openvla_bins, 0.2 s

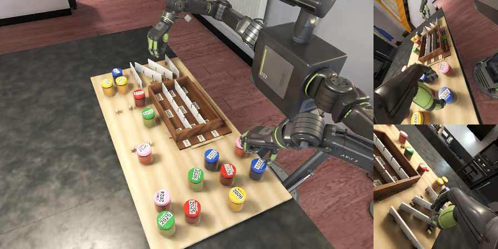R -127 -326 1245, -8 75 65, -70 43 -57, 13, tips 15 33 124, 24 61 126, 6 61 126, -10 40 66, -21 39 60. L 216 88 825, -1 70 71, 68 52 -51, 60, tips 15 -9 124, 23 -84 126, 6 -84 126, -10 -40 66, -21 -39 59. Base. Camera 759, 0 -71 -70

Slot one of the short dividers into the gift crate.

128 128 128 128 128 128 36 128 128 128 128 128 128 128 128 128 128 128 128 128 128 128 134 132 123 127 132 134 158 128 128 128 128 128 128 128 128 128 128 128 128 128 128 128 128 128 128
